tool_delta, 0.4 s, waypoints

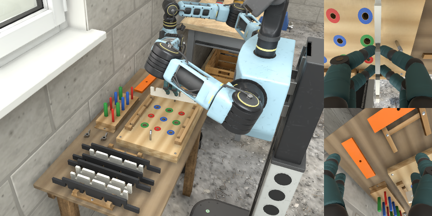R 59 696 1384, 0 100 0, 63 0 -78, 112, tips 19 -66 131, 19 66 131, -19 66 131, -19 -66 131. L 80 755 1154, 5 100 -3, 36 1 93, 2, tips 19 9 130, 19 -10 131, -19 -9 130, -19 9 130. Base. Camera 836, 3 59 81, 100 -4 0

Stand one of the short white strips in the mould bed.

R499500500t500500500i500500500m500500500r500500500 L500506518499501500498t500487494i500520490m500521489r500481490 B500500500
